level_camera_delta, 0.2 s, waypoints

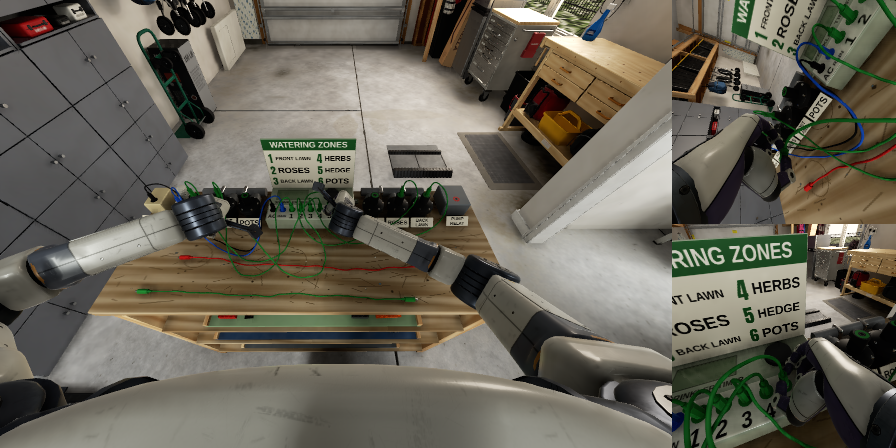R -26 571 503, -51 78 37, 57 -2 82, 3, tips 20 34 106, 19 59 107, 7 45 62, -10 43 56, -22 42 51. L -333 496 360, -50 87 -1, 1 0 -100, 2, tips 19 -35 106, 18 -59 108, 6 -46 62, -10 -43 56, -22 -42 51. Base. Head 0 53. Camera 1518, 0 80 60, 100 0 0

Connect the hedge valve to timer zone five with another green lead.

R500501500497500497503t500497500i500502500m500500500r500500500l501500500 L500500500500500500498t501485491i503515491m500500500r500500500l501501499 B500500500
